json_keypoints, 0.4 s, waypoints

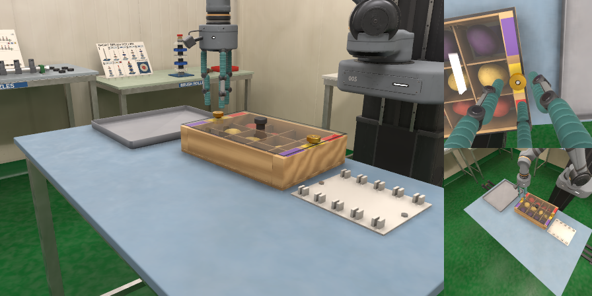R 429 -257 123, 0 0 -100, 61 -79 0, 46. Base. Camera 1074 562 336, -59 -74 -32, -78 63 0
{"arm": {"points": [428.2, -256.6, 242.6, 408.5, -230.6, 122.5, 448.7, -282.8, 122.7]}, "base": [0.0, 0.0, 0.000]}

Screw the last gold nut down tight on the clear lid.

{"arm": {"points": [406.1, -256.7, 327.2, 378.7, -220.8, 207.2, 433.9, -292.4, 207.2]}, "base": [0.0, -0.2, 0.000]}
